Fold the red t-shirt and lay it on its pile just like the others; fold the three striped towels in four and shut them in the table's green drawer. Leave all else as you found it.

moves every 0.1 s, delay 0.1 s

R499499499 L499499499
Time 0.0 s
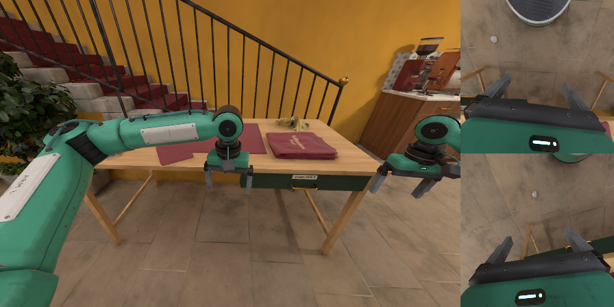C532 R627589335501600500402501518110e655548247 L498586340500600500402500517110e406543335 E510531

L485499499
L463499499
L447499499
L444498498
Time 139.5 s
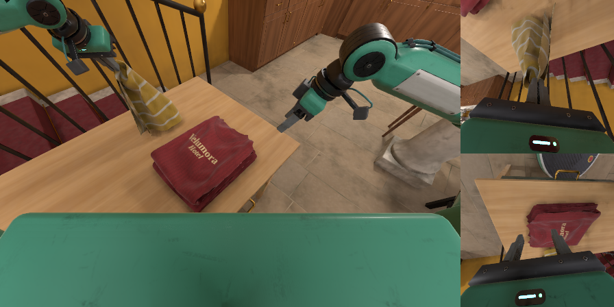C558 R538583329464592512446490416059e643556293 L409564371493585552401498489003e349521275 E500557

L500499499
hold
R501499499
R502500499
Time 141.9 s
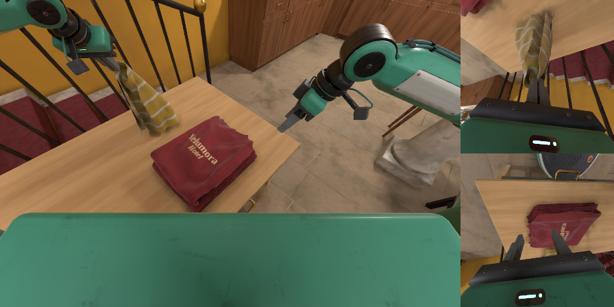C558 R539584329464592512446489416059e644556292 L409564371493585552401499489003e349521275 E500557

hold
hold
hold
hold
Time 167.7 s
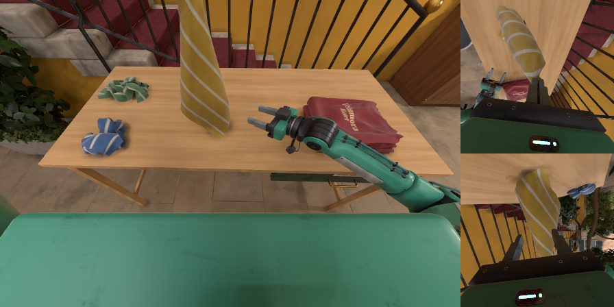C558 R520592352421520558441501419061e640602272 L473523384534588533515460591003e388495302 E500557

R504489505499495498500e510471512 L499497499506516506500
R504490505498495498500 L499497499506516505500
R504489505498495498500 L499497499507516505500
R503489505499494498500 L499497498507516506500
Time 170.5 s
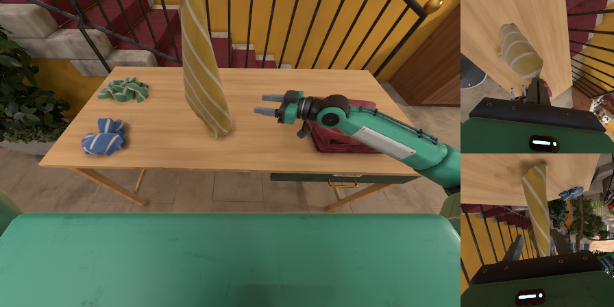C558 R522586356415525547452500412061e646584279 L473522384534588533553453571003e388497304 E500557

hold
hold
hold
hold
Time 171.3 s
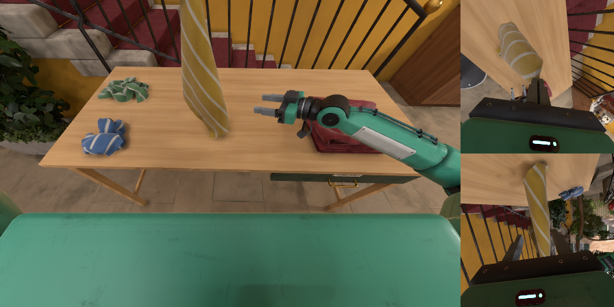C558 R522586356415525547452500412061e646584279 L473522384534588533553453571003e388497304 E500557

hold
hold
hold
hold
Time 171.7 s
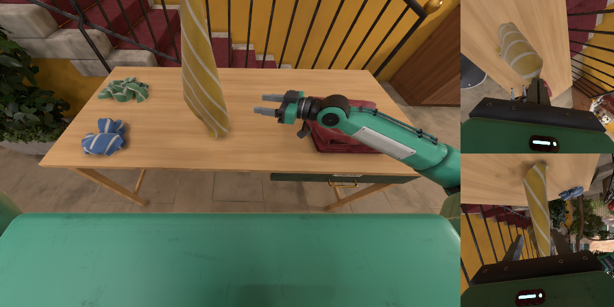C558 R522586356415525547452500412061e646584279 L473522384534588533553453571003e388497304 E500557

hold
hold
hold
hold
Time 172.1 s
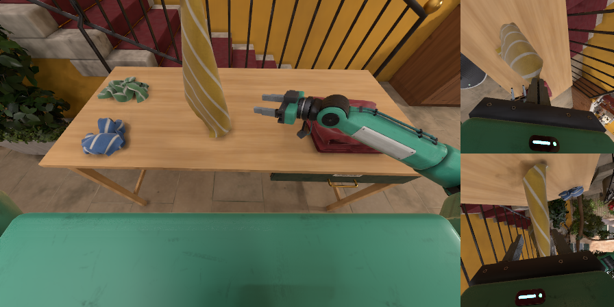C558 R522586356415525547452500412061e646584279 L473522384534588533553453571003e388497304 E500557

hold
hold
hold
hold
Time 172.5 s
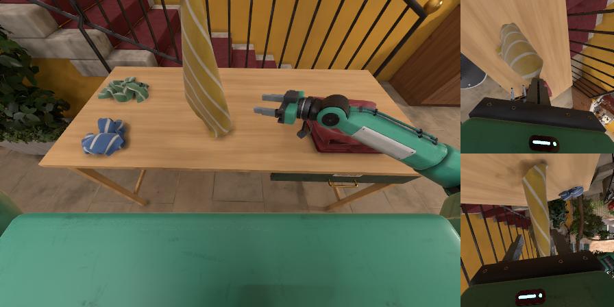C558 R522586356415525547452500412061e646584279 L473522384534588533553453571003e388497304 E500557

hold
hold
hold
hold
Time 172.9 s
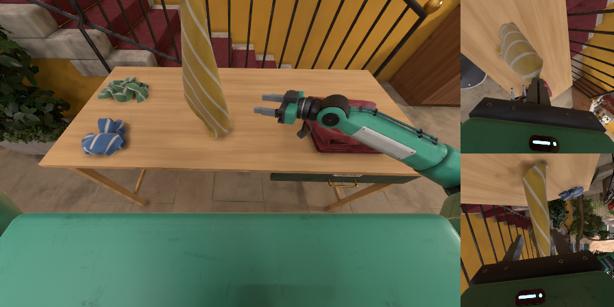C558 R522586356415525547452500412061e646584279 L473522384534588533553453571003e388497304 E500557

hold
hold
hold
hold
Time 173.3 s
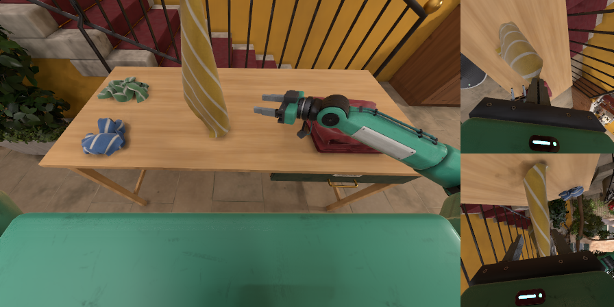C558 R522586356415525547452500412061e646584279 L473522384534588533553453571003e388497304 E500557

hold
R499492502500498500500 L500490498501503501500
R499485505500496500500 L500480498502505502500
R500484507500495500500 L499476499503505502500e510492500
R500484507500495500500 L500476499503505502500e510492499
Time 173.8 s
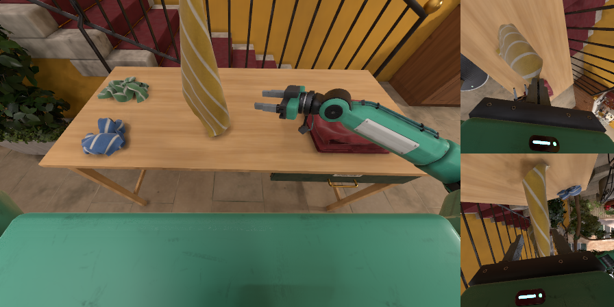C558 R522582358413525542456500410061e645582281 L473515384534588533557452567003e390495304 E500557

R499483506501495500500 L500476498502505502500e510493501
R499484505501495500500 L499478498502505502500e510494502
R499490503500497500500 L499486499
hold
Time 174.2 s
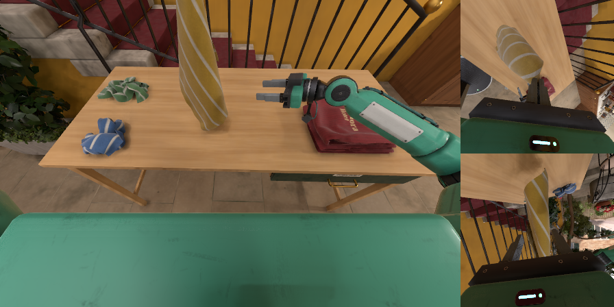C558 R522576360410525537462500408061e644582284 L473507383534588533563452562003e392493303 E500557

hold
L499499498
L499499498500501500500
hold
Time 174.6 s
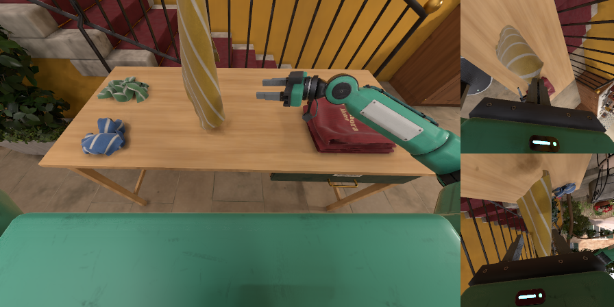C558 R522576360410525537462500407061e643582284 L473507383534588533563452562003e393492303 E500557

hold
hold
hold
hold
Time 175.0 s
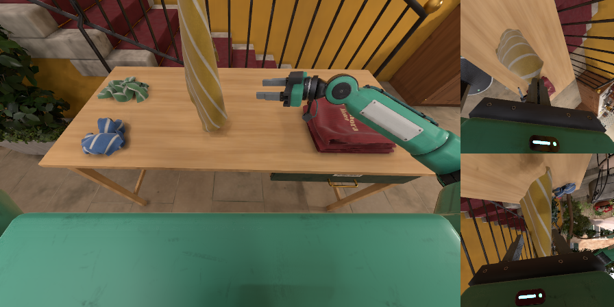C558 R522576360410525537462500407061e643582284 L473507383534588533563453561003e393493304 E500557

hold
hold
hold
hold
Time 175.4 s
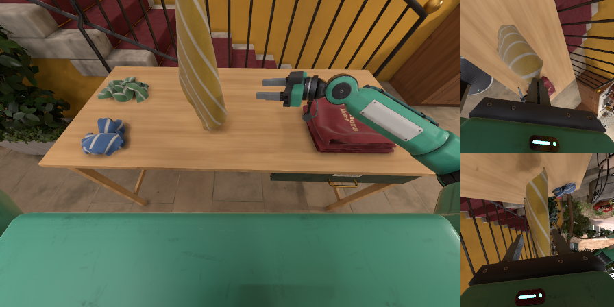C558 R522576360410525537462500407061e643582284 L473507383534588533563453561003e393493304 E500557

hold
hold
hold
hold
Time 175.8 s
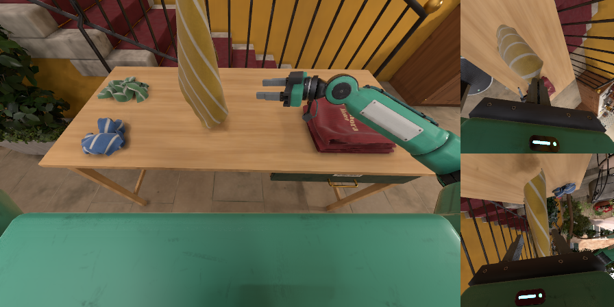C558 R522576360410525537462500407061e643582284 L473507383534588533563453561003e393493304 E500557

hold
hold
hold
hold
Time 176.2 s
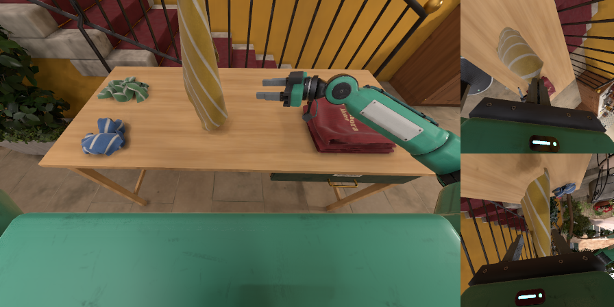C558 R522576360410525537462500407061e643582284 L473507383534588533563453561003e393493304 E500557

hold
hold
hold
hold
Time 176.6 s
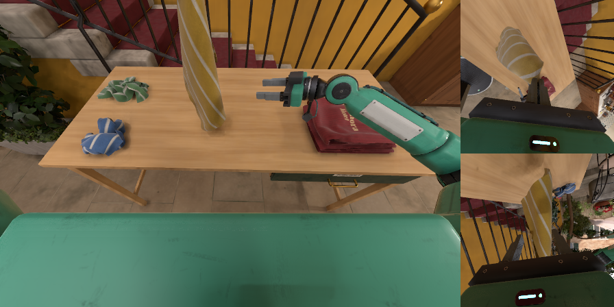C558 R522576360410525537462500407061e643582284 L473507383534588533563453561003e393493304 E500557

hold
hold
hold
hold
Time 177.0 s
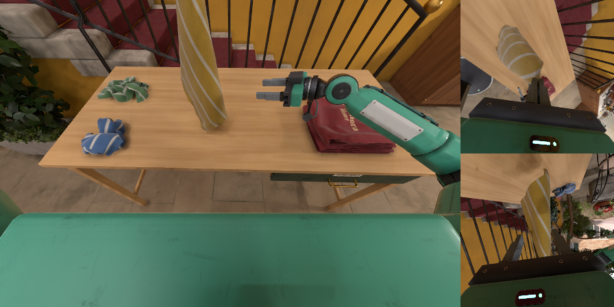C558 R522576360410525537462500407061e643582284 L473507383534588533563453561003e393493304 E500557

hold
hold
hold
hold
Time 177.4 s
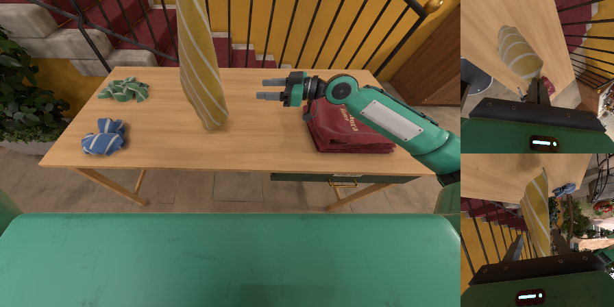C558 R522576360410525537462500407061e643582284 L473507383534588533563453561003e393493304 E500557

hold
hold
hold
hold
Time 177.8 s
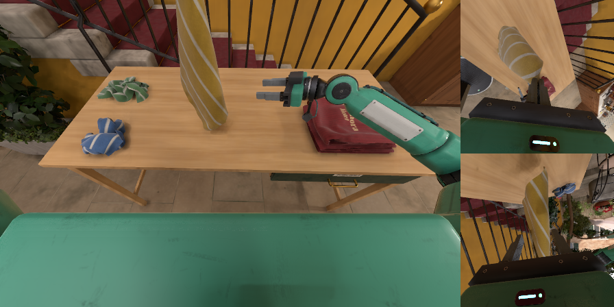C558 R522576360410525537462500407061e643582284 L473507383534588533563453561003e393493304 E500557

hold
hold
hold
hold
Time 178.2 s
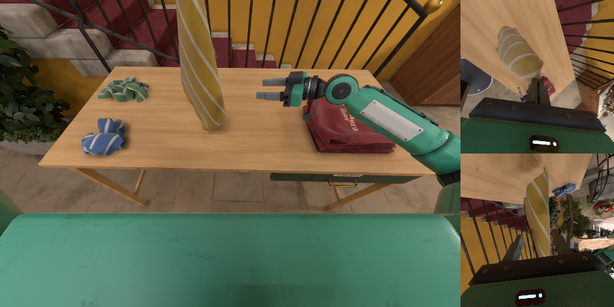C558 R522576360410525537462500407061e643582284 L473507383534588533563453561003e393493304 E500557

hold
hold
hold
hold
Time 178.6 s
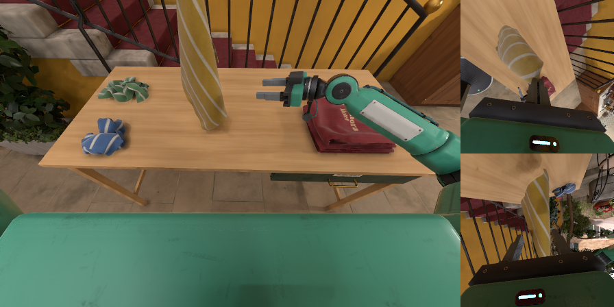C558 R522576360410525537462500407061e643582284 L473507383534588533563453561003e393493304 E500557

hold
hold
hold
hold
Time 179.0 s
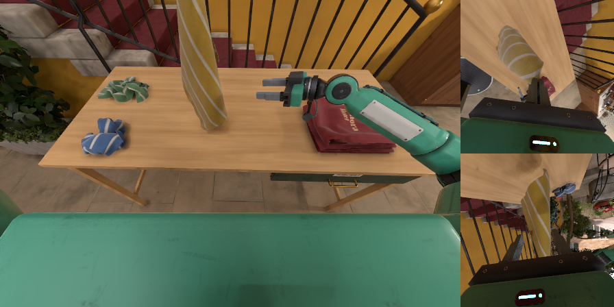C558 R522576360410525537462500407061e643582284 L473507383534588533563453561003e393493304 E500557

hold
hold
hold
hold
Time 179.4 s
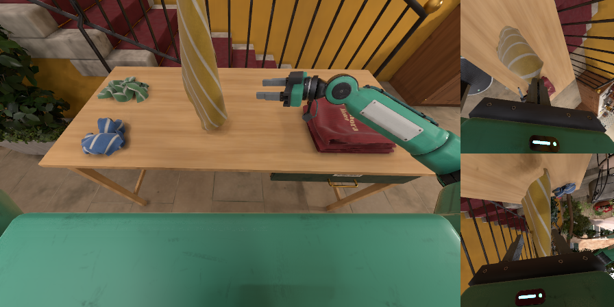C558 R522576360410525537462500407061e643582284 L473507383534588533563453561003e393493304 E500557

hold
hold
hold
hold
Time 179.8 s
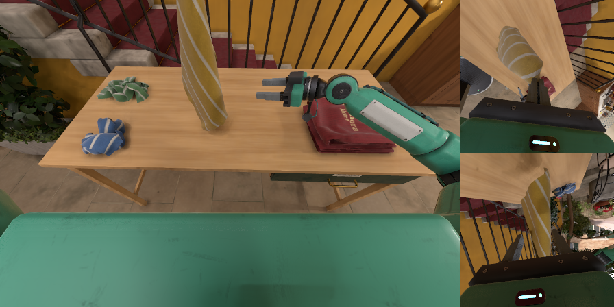C558 R522576360410525537462500407061e643582284 L473507383534588533563453561003e393493304 E500557

hold
hold
hold
hold
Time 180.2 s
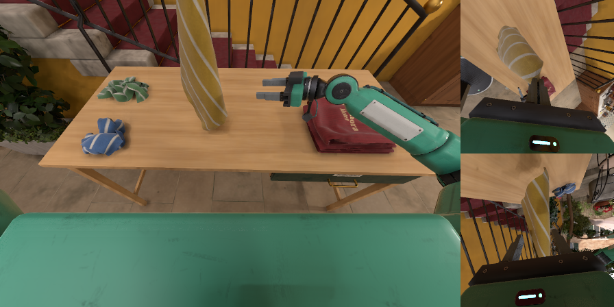C558 R522576360410525537462500407061e643582284 L473507383534588533563453561003e393493304 E500557

hold
hold
hold
hold
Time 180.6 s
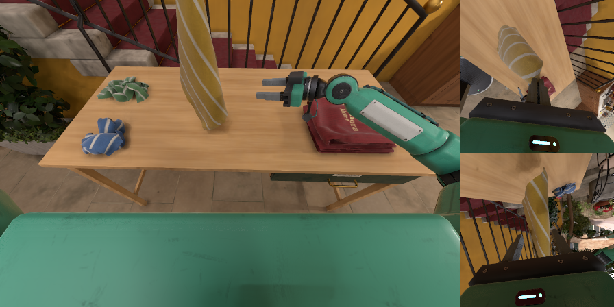C558 R522576360410525537462500407061e643582284 L473507383534588533563453561003e393493304 E500557

hold
hold
hold
hold
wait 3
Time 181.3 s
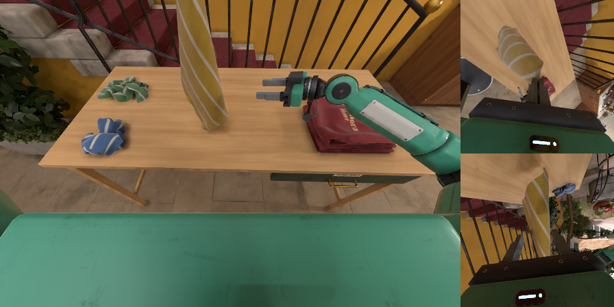C558 R522576360410525537462500407061e643582284 L473507383534588533563453561003e393493304 E500557

hold
hold
hold
hold
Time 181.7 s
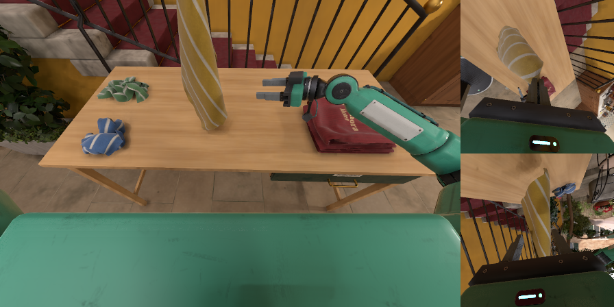C558 R522576360410525537462500407061e643582284 L473507383534588533563453561003e393493304 E500557

hold
hold
hold
hold
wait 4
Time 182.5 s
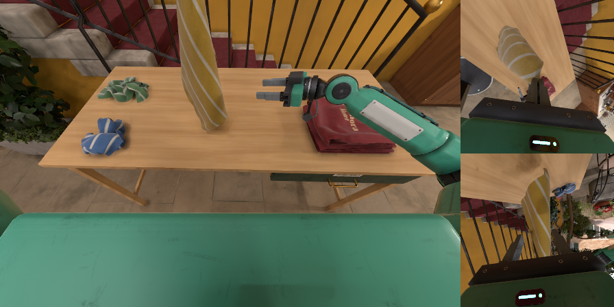C558 R522576360410525537462500407061e643582284 L473507383534588533563453561003e393493304 E500557

hold
hold
hold
hold
